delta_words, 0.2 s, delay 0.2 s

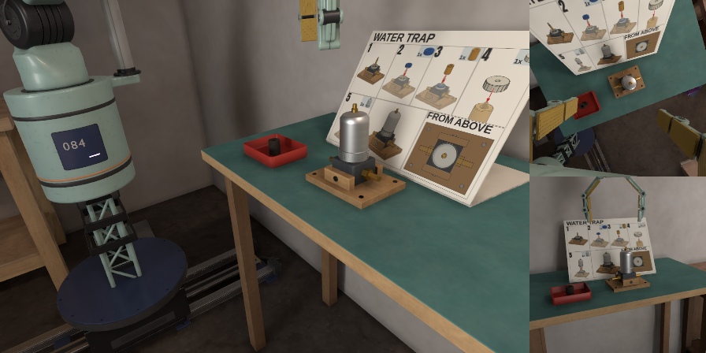R 90 59 652, 0 100 0, 5 0 -100, 176. Camera 330, -4 43 90, 100 9 0

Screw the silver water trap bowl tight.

done
